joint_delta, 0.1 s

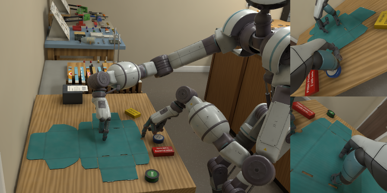R joints 74 24 -54 70 83 -73 -60, 784 -45 823, 1 0 -100, 2 100 0, 42, tips 22 15 153, 21 101 154, 8 55 93. L joints 44 27 -55 126 7 -97 60, 519 1 818, -6 -1 -100, -100 1 6, 0, tips 44 -96 117, 39 -131 152, 8 -50 80. Torso joints 491. Base. Camera 949 1169 1610, -25 -87 -43, -97 24 9

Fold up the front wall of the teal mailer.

R493493496480496510488506t503499501i499510501m500500500 L505498503488503507496500t500500500i500495498m500501500 T498 B500500500
